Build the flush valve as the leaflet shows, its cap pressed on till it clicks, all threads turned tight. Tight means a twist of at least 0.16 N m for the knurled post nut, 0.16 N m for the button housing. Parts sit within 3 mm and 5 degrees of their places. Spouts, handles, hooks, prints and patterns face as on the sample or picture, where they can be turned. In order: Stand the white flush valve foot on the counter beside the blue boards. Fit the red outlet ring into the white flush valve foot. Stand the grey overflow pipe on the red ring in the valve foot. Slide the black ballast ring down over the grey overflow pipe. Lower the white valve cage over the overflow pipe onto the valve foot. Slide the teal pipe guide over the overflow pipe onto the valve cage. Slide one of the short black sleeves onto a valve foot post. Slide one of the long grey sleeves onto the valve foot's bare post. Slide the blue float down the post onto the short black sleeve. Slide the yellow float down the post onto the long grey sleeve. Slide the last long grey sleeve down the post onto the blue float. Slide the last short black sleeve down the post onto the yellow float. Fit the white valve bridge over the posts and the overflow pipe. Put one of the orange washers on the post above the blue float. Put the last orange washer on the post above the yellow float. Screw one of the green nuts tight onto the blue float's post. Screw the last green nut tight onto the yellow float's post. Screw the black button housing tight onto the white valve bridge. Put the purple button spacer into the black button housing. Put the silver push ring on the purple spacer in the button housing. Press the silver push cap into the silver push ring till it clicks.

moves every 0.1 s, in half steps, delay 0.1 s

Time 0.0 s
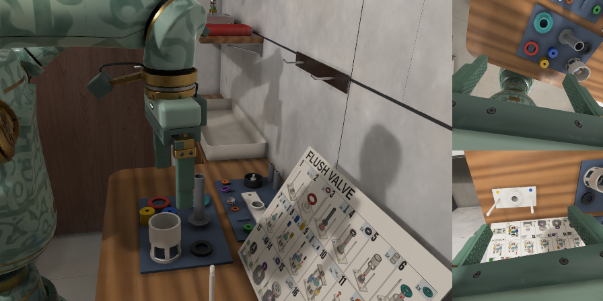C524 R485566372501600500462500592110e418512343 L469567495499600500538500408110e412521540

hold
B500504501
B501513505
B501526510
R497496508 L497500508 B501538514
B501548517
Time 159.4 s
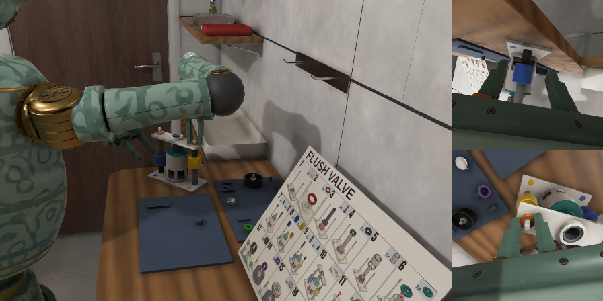C524 R480611516500600500400499507020e500553447 L439635542572553454554501584055e329597554

R500500497500500500509
hold
R500498500
R500492500
R499480499
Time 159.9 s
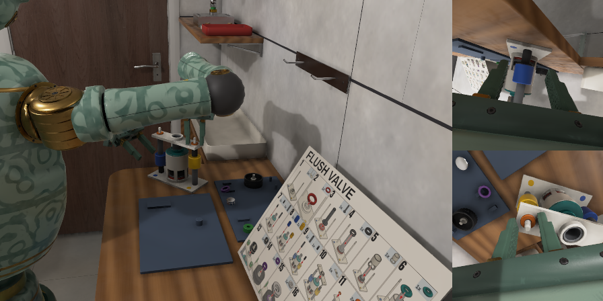C524 R480611516499600500400499507029e500553446 L439635542572553454554501584055e329597554

R502470496
R504464490
R515468478
R526482458
R537500443
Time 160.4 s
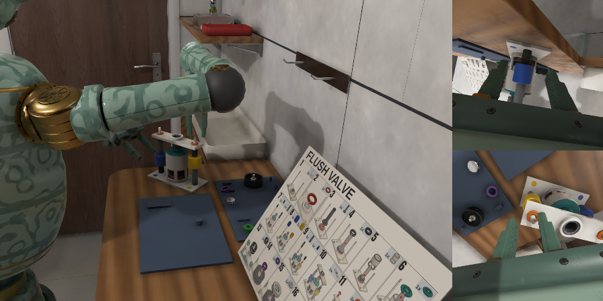C524 R482604512500600501400500507029e500551443 L439635542572553454554501584055e329597554

R543514435
R545528432500500500511
R547536430
R546542429
R544546430499502499500
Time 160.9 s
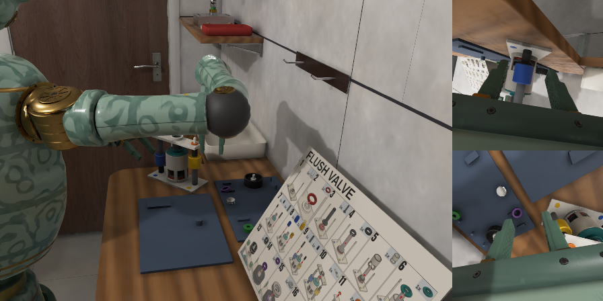C524 R496612492500600501400499507040e502558420 L439635542572553454554501584055e329597554

R545550432
R545550432
R545550432
R544550430500502500500
R544550430
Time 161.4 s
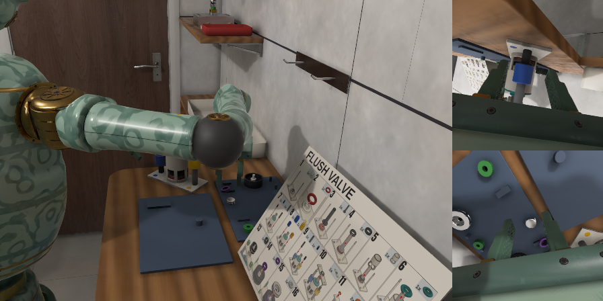C524 R507624476500600501400500508040e499563405 L439635542572553454554501584055e329597554

R545548432
R543542437
R534538448
R522530465
R513518479
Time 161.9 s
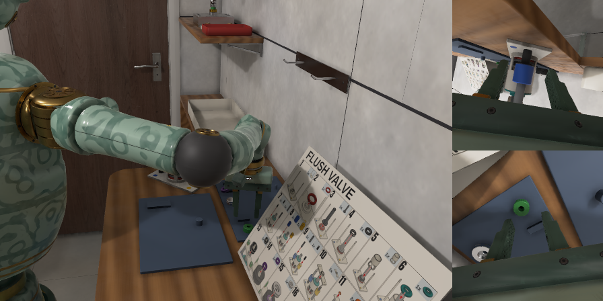C524 R518637459500600501400500509040e494566393 L439635542572553454554500584055e329597554

R506508489
hold
hold
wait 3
R499498501
hold
